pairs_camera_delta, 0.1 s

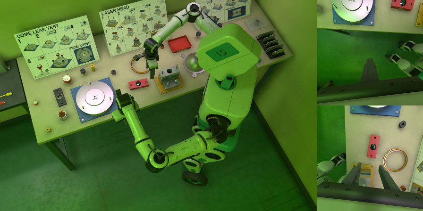R -50 -199 1770, -4 43 90, -30 -87 40, 65. L -164 89 1561, -5 42 91, 83 -48 27, 0. Base. Camera 2506, 5 -42 -91

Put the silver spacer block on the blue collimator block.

R: position x=-45 y=+17 z=+15 rotation rx=-0.1 ry=+0.0 rz=+1.7 | L: position x=+0 y=+0 z=+0 rotation rx=+0.0 ry=+0.1 rz=+0.0 grip=+1 | base forward=+0 left=+0 turn_left=+0.0
